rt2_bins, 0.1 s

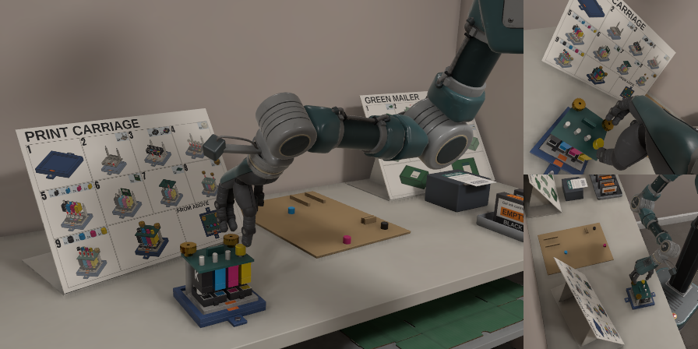R 452 -43 123, 4 -2 -100, 83 -56 4, 47, tips 15 16 125, 24 78 126, 6 78 125, -10 40 66, -22 39 60. Base. Camera 53 692 445, 42 -87 -26, -90 -44 1

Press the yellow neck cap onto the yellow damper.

0 133 125 128 127 125 128 97 128 128 128 128 128 128 128 128 128 128 128 128 128 128 128 128 128 128
